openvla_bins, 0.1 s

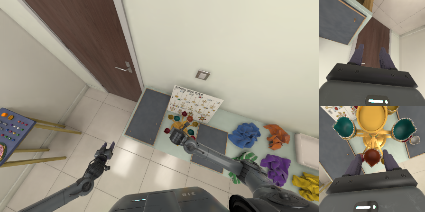R 134 192 788, 17 10 98, 83 52 -20, 62. L -370 286 789, -7 -35 93, -100 9 -3, 47. Base. Head -6 69. Camera 1055, 0 -36 -93

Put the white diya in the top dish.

133 126 117 128 126 124 168 128 128 128 128 128 128 128 128 128 128 128 128
